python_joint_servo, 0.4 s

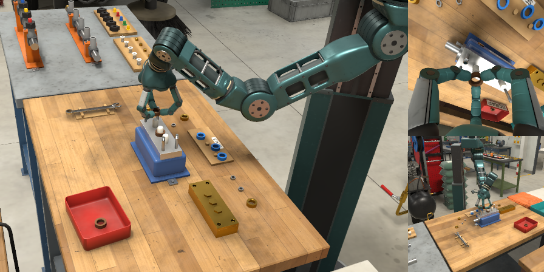R joints 77 50 79 -39 -107 -130, 141 -535 124, 0 0 -100, 82 57 0, 21, tips 0 -19 135, 16 9 136, -17 10 136. Torso joints 658. Base. Camera 1231 -281 807, -83 -9 -55, -17 98 9
arm.servo_j([1.336, 0.867, 1.379, -0.677, -1.872, -2.276])
arm.gripper.move(0.021)
arm.move_thumb(0.000, -0.019, 0.135)
arm.move_index(0.016, 0.009, 0.136)
arm.move_middle(-0.017, 0.010, 0.136)
torso.move(0.658)
base.move(0.000, 0.000, 0.000)

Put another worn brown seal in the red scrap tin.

arm.servo_j([1.218, 0.920, 1.299, -0.671, -1.757, -2.389])
arm.gripper.move(0.006)
arm.move_thumb(0.000, 0.002, 0.119)
arm.move_index(-0.011, -0.007, 0.107)
arm.move_middle(0.012, -0.006, 0.107)
